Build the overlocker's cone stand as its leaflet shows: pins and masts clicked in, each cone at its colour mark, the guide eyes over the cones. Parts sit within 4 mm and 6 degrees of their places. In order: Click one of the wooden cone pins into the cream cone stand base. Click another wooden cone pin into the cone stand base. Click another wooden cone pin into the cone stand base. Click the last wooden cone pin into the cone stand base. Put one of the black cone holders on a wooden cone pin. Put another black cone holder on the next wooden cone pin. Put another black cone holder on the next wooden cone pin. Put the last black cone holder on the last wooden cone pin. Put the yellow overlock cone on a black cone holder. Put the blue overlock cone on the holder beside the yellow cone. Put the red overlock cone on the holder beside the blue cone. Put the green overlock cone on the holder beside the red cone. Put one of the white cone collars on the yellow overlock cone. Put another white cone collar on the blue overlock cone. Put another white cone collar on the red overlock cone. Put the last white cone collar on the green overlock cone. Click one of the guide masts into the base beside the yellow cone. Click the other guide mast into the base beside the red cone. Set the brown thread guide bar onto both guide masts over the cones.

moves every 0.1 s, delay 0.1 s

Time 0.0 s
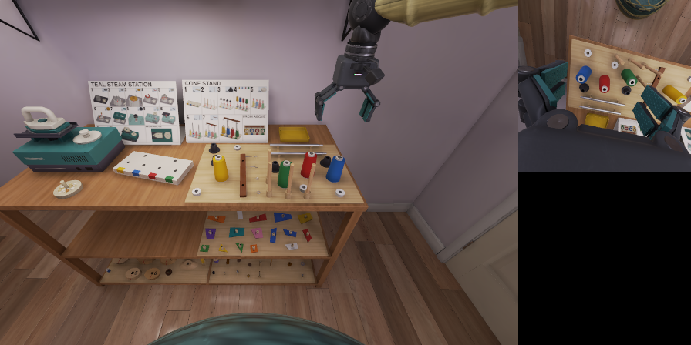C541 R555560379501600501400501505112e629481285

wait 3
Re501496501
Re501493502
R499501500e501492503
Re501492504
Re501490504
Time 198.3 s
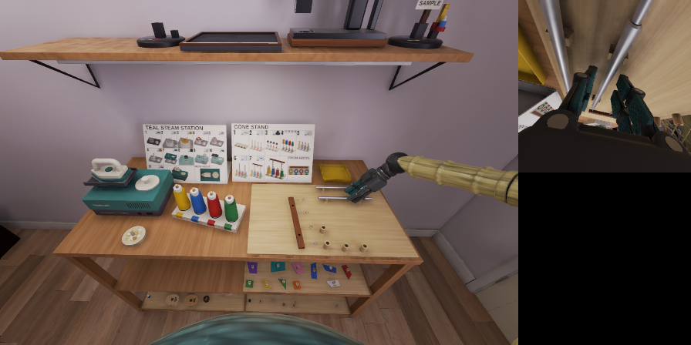C541 R608673409446584501500500400036e665572302

hold
hold
R500499500500501500464
hold
R499500500500500500500
hold
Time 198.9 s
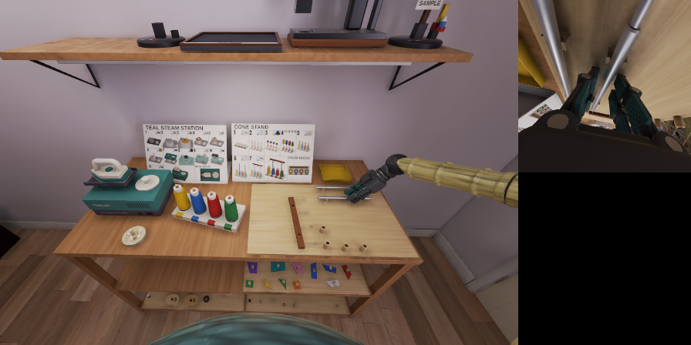C541 R608674409446584501499500400017e665573302

hold
hold
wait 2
R499489500
R495478500500502499500
R480474499500507496500e502482496
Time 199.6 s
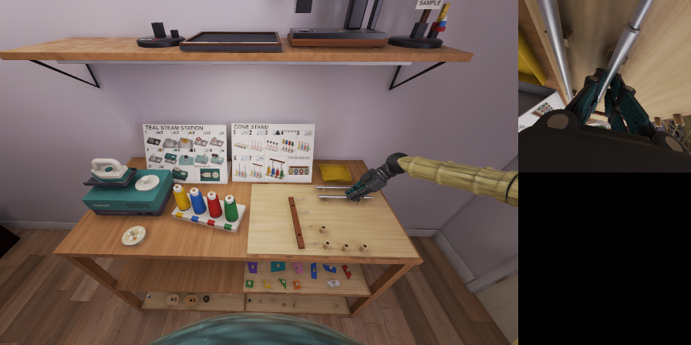C541 R607671409446584501498501400013e665572302

R465476499499512492500e498477501
R457481500498514490500e492471508
R456485501498514491500e486468515
R458488500497515491500e481468520
R460490499496515491500e476468524
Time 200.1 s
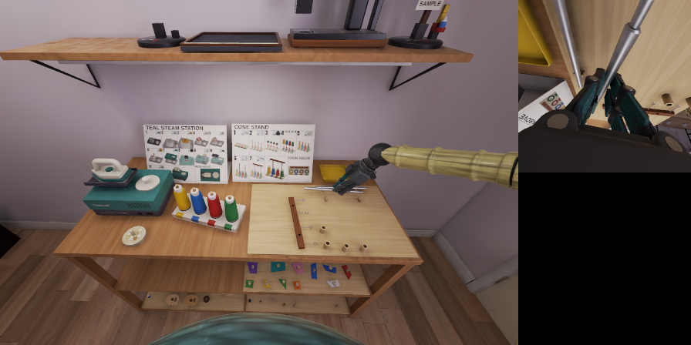C541 R588661410461592511474501403013e662559305

R461491500496515491500e472468526
R461491500496515491500
R462491500495515491500
R463492500495516492500
R465492500495516492500e459474527
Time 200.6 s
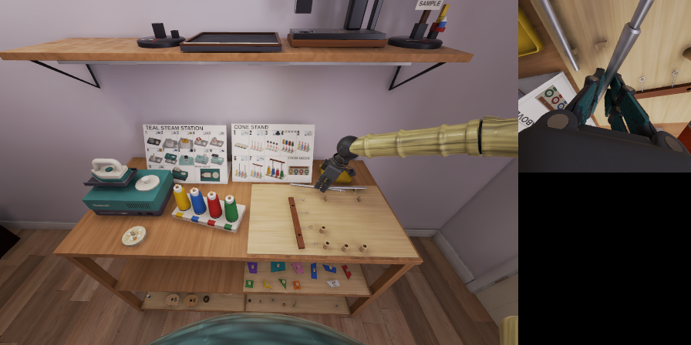C541 R566656409481597512448500415013e645540319

R465492500494515492500
R466492499493515493500
R465492500493515493500
R465492500493515494500e458489522
R466492500493515494500e461494520
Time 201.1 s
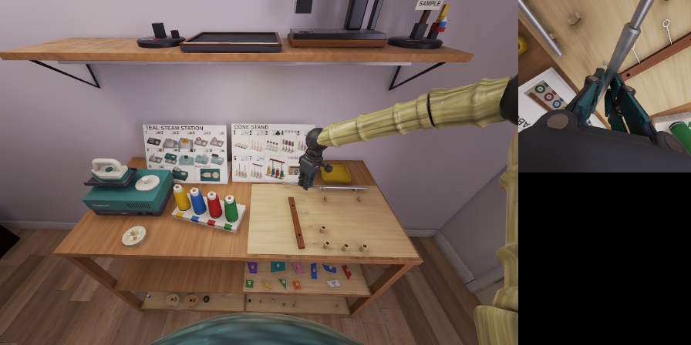C541 R547652409497600503425500434013e620527333

R467493500492515495500
R467494499492515495500
R466493499492515495500
R466492500492515496500e466503514
R467493500491515497500e470507513
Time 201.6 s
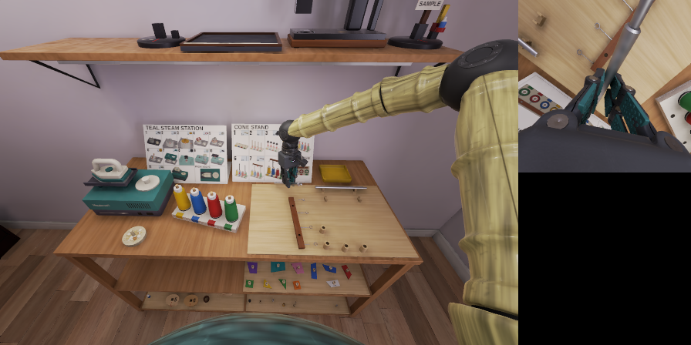C541 R528649408506599487409501459013e598524343

R467493500491515498500e471509513
R466493500491515498500e472509512
R466493499491515498500e473510511
R466493500491515499500e475512510
R466493500491515500500
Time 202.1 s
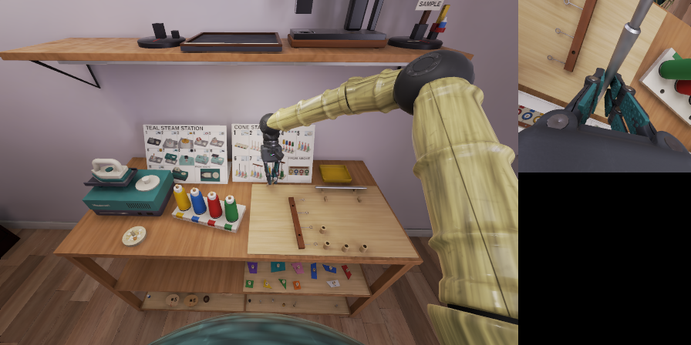C541 R509645408504595468401500487013e582529350

R466493499491515500500
R465493499491515501500
R465493499491515502500e485517508
R465493500491515502500
R466493501491516502500
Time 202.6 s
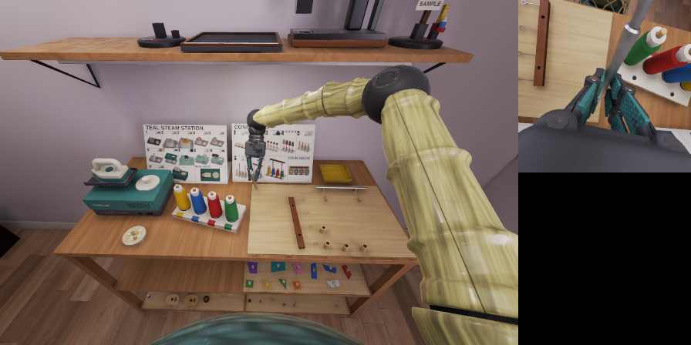C541 R490641407492587452401500516013e570536354

R463493500491516503500
R462492499491515504500
R463493499491515504500e490516505
R463493500492515505500e495516504
R461493500492516506500e495515504
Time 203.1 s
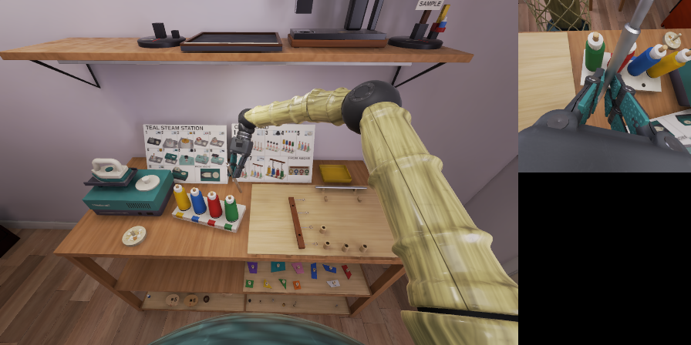C541 R470637407472577443410500544013e561544357

R459492500492516506500e494513503
R458492500493516506500e494512503
R456493500493516506500e495512502
R456494501494515507500
R458496501495514507500
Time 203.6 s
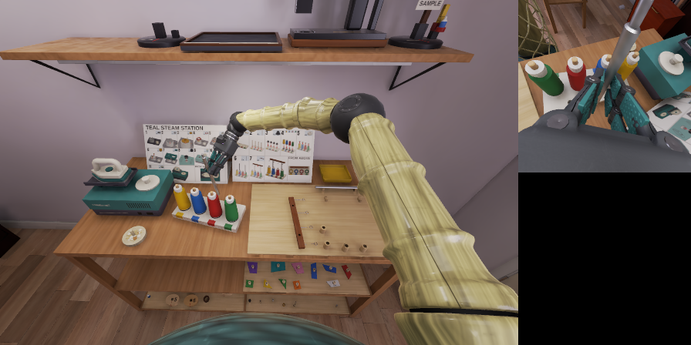C541 R446633407448564444427501568013e557552359

R461498500495513507500
R470500500497510505500
R481502500498507503500
R490503500499504502500
R495504500500502502500
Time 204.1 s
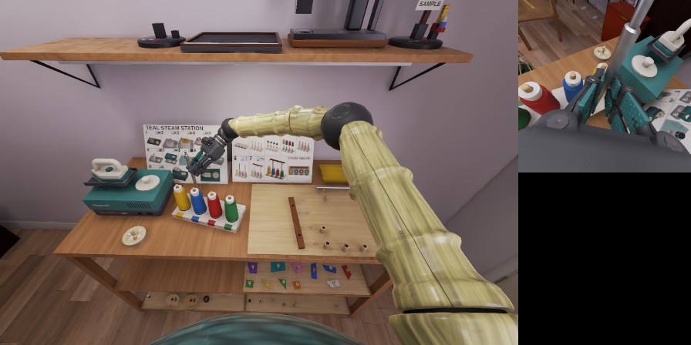C541 R430633407433555450441501581013e553557360

R498503500
R499502499500501500500
R500501499
hold
hold
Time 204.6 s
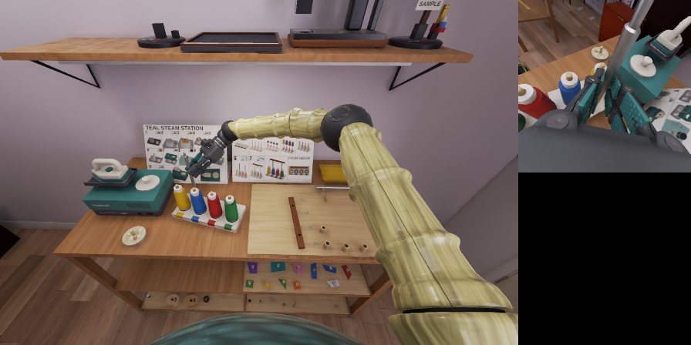C541 R429634407431554451442500582013e553558360

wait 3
R501502500
R502504501
R503504501500500501500
R502504500
R500505500
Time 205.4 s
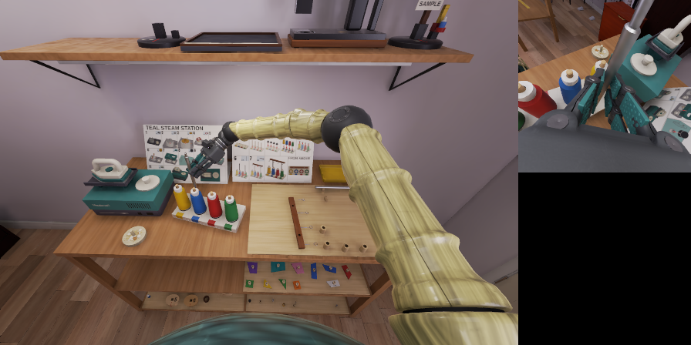C541 R430636407431554452442499582013e553559360

R500505500
R500505500
R500505499
R500507499
R499510500
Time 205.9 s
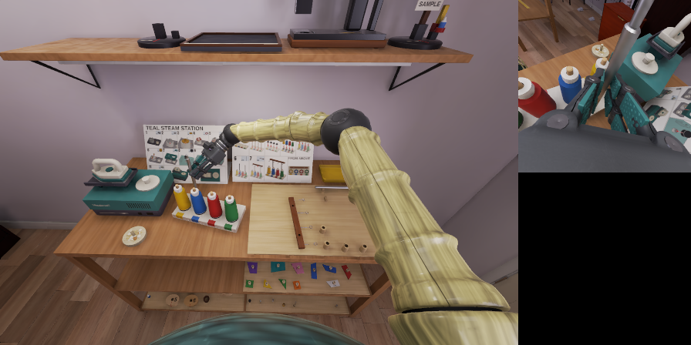C541 R430638407431553452442499582013e553561360

R499512500
R499501500500500500500
R499501500500500499500
hold
hold
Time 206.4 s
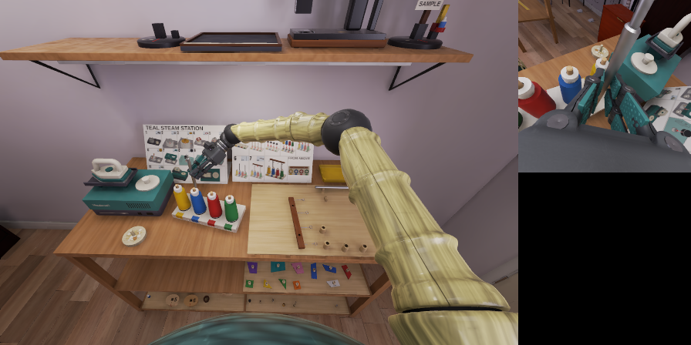C541 R430637407430552451442500582013e553561360

hold
hold
R499500499500500499500
hold
R500499499
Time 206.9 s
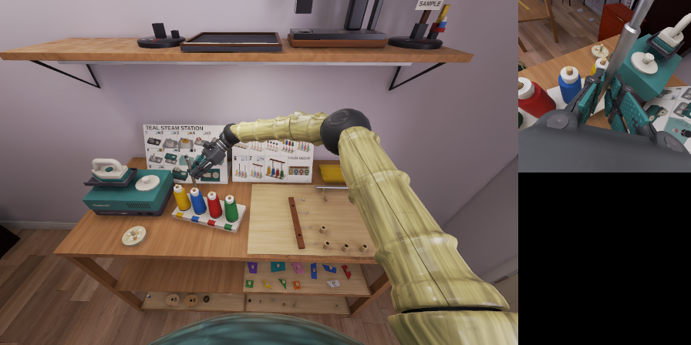C541 R429637407431553451442500582013e553561360

hold
hold
hold
R499500499
R500502499
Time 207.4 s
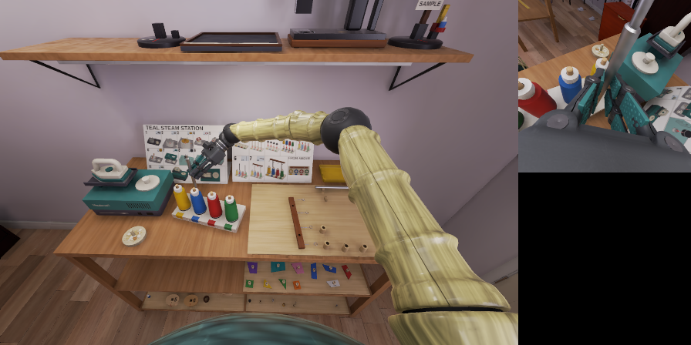C541 R430637407431554451442500582013e553560360

R500504500
R500504501
hold
R500500500
hold
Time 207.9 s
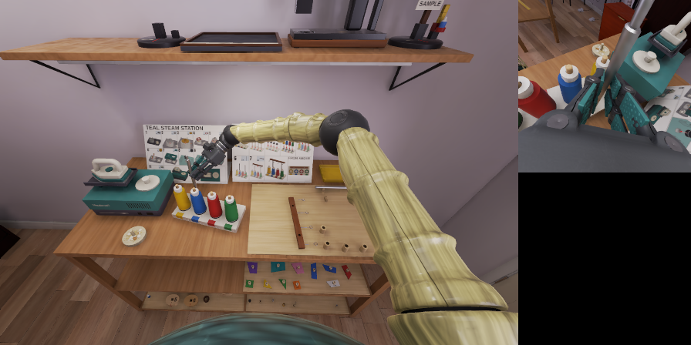C541 R429639407431553451442501582013e553562360

R500499500501500500500
hold
R500500500
R500502500
R500504500
R500505500
R500506500
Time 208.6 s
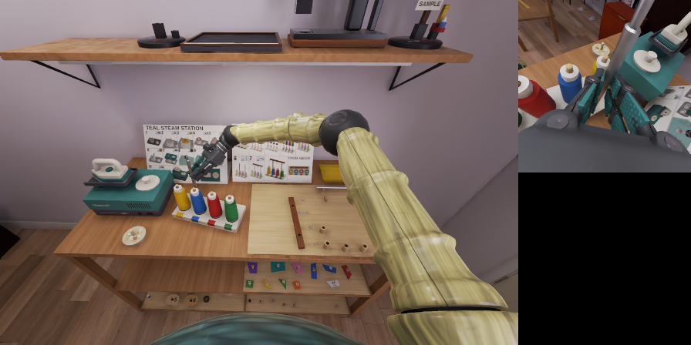C541 R429640407431553451442500582013e552562360

R500506500
R500506500
R500505500
R500507500
R500509500
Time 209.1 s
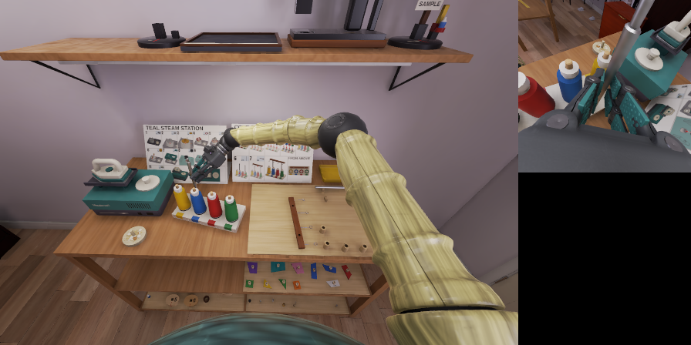C541 R430642407431553451442500582013e552564361

R499511500
R499513501
R499501501500500500500
R499501501501500499500
hold
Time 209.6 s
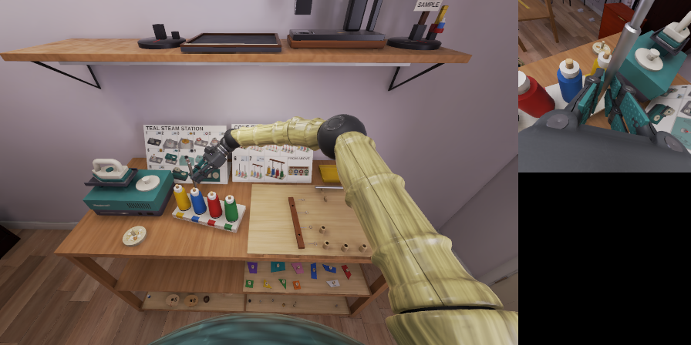C541 R430643407430552451442500582013e552565361

hold
hold
hold
R500500501
hold
R500499501
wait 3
R501498501
hold
hold
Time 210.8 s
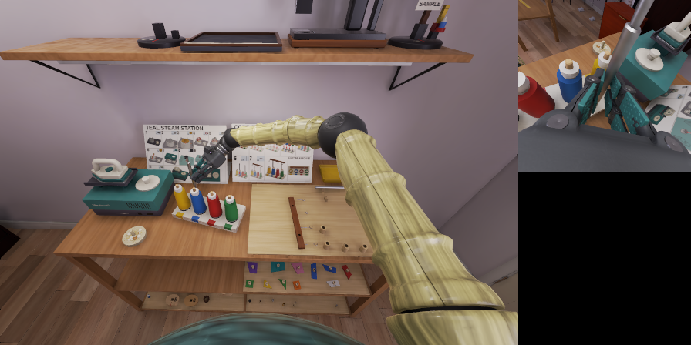C541 R430642407431553451442500581013e552564360

R500497501
hold
hold
R500499500500500500500
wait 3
R500500500500500500521
hold
hold
R500500499
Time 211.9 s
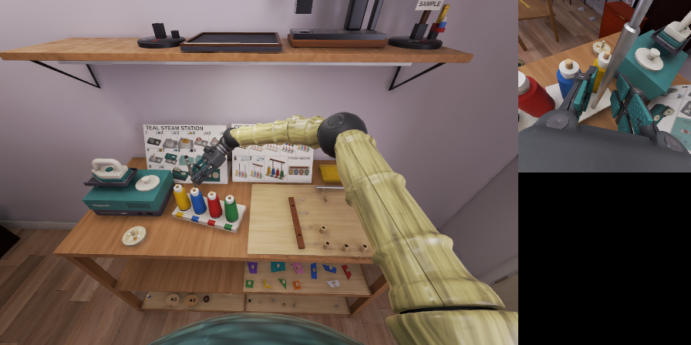C541 R429642407431553451442500581034e552564360

R503497502
R511491508501500500500
R520485512501499499500
R529479513502496497500
R536480512503492496500
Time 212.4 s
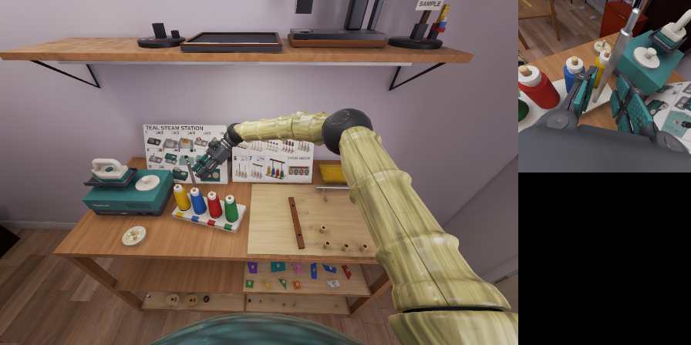C541 R436638411432555451441500581034e554561360

R541491507505487494500
R544502503506484493500e503491498
R544506502507484493500e503492499
R542506502507484493500e502491498
R541506502508483493500e502491498
